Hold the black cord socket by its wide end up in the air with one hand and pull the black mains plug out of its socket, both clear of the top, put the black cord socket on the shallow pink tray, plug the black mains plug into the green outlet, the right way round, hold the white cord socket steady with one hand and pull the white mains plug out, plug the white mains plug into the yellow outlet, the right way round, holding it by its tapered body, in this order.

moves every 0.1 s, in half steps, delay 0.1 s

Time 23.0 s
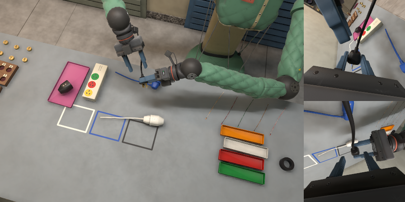C566 R492725383535576445592461506056e452711535 L495735375408539493535586537036e666752381

hold
hold
hold
R513516486500498500500
R522534473
R525544466
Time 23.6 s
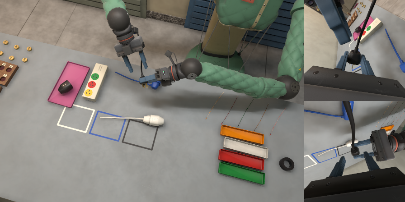C566 R494727381536576445592461507056e451712532 L495735375408539493535586537036e666752381

R523538470 L503496501
R518528479
R512516489e498502479
R507506496e497500486
R504498500e499502489
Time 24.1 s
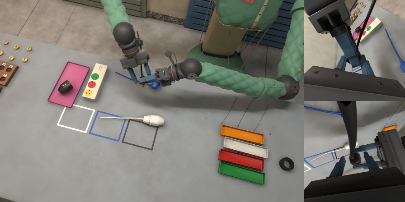C566 R498736375536576446592461507056e451713528 L495735375408539493535586537036e666752381

Re499506489
R503496501500500500460
R503496501500500500460
R503496501500500500460 L502496504
R504496503500500500460
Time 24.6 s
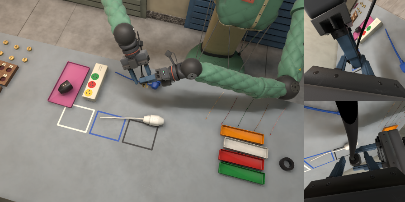C566 R498736375536576445592461507044e451713527 L495735375408539493535586537036e666752381

R504496503500500500466
hold
R503496501
hold
hold
L504496503500500500520
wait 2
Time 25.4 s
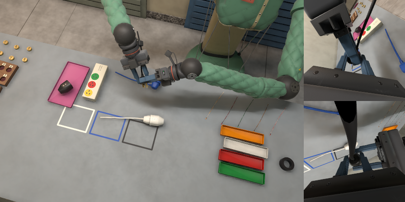C566 R498736375536576446592461507033e451713527 L495735375408540493535586537045e666752381

hold
hold
hold
R484502508497494508500 L517490502
R464510517498488517500 L536482504
R445516524497484524500 L554474503
